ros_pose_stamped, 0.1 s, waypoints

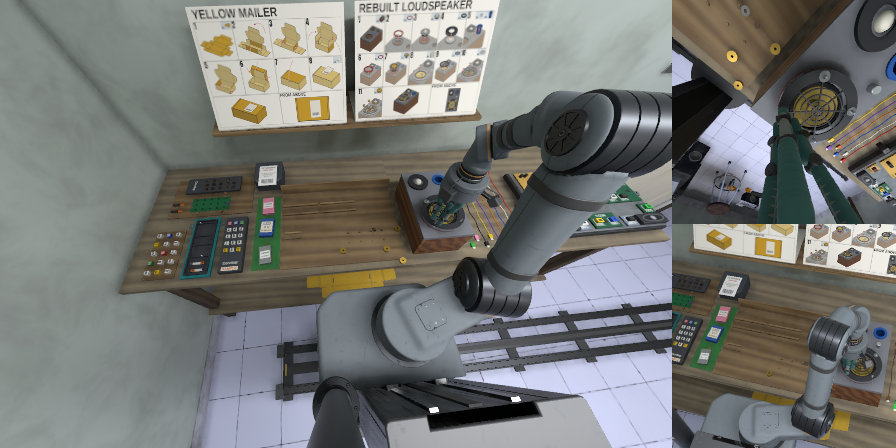R 375 -214 1002, -1 0 -100, 100 -4 -1, 16. Base. Camera 8 162 1616, 52 -5 -85, -10 -100 0
pose: {position: {x: 0.3753, y: -0.2136, z: 1.0024}, orientation: {x: -0.720, y: -0.694, z: 0.003, w: 0.002}}
gripper: {position: 0.0161}
base: {forward: 0.0000, left: 0.0000, turn_left: 0.000}

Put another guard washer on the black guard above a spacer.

pose: {position: {x: 0.3755, y: -0.2124, z: 0.9965}, orientation: {x: -0.721, y: -0.693, z: 0.003, w: -0.001}}
gripper: {position: 0.0098}
base: {forward: 0.0000, left: -0.0006, turn_left: 0.000}
